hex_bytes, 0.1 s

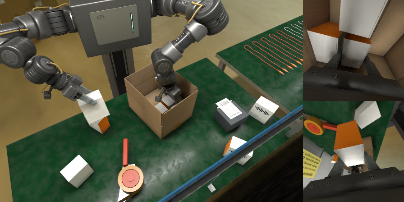R -253 592 475, 56 82 10, -46 21 86, 59. L 94 767 608, 21 96 17, -65 0 76, 67. Base. Camera 875, -1 79 61, 100 2 0

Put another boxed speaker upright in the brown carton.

72C7E27FE7E47EA7C47E17BD7F571D800800800649800800800
